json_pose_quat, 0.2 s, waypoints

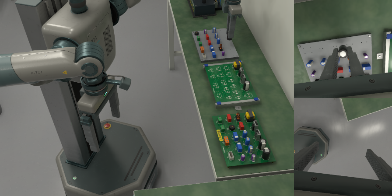R 386 -461 267, 0 0 -100, 0 -100 0, 128. L 579 411 80, 0 0 -100, 45 -89 0, 24. Base. Camera 805 -1031 1039, -32 65 -69, 93 37 -7
{"right": {"position": [0.386, -0.461, 0.267], "rotation": [0.000, -1.000, 0.000, 0.001], "gripper": 0.128}, "left": {"position": [0.579, 0.411, 0.080], "rotation": [0.001, 0.973, 0.229, -0.001], "gripper": 0.024}, "base": [0.000, 0.000, 0.000]}

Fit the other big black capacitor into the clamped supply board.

{"right": {"position": [0.386, -0.462, 0.267], "rotation": [0.001, -1.000, 0.000, 0.001]}, "left": {"position": [0.605, 0.353, 0.104], "rotation": [0.000, 0.973, 0.229, -0.001], "gripper": 0.000}}
